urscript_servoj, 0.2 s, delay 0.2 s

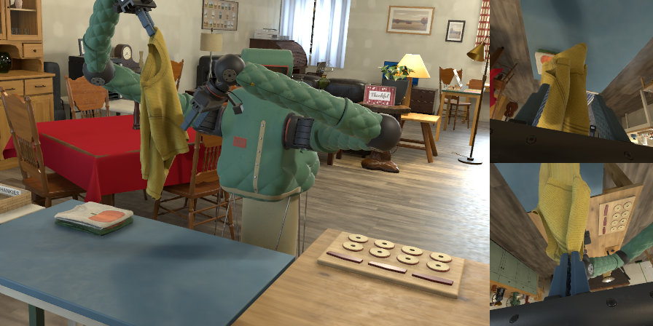R joints 114 29 -64 75 123 -100 -25, 759 -61 715, 0 57 -82, -100 0 0, 2. L joints 106 44 -80 98 123 -78 -31, 760 88 456, 0 -57 -82, 100 0 0, 60. Torso joints 593. Base. Camera 2071 892 746, -87 -41 -25, -44 90 6
servoj([1.9979, 0.4999, -1.1152, 1.3066, 2.1504, -1.7449, -0.4399]) # right
rq_move(250) # right
servoj([1.8528, 0.7597, -1.3971, 1.7175, 2.1450, -1.3655, -0.5389]) # left
rq_move(115) # left
set_torso([0.593])
set_base([0.000, 0.000, 0.0000])

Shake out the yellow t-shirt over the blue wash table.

servoj([1.9978, 0.5001, -1.1152, 1.3068, 2.1504, -1.7441, -0.4388]) # right
rq_move(255) # right
servoj([1.8084, 0.8132, -1.3560, 1.7210, 2.1923, -1.3376, -0.6002]) # left
set_base([0.000, 0.000, -0.0003])
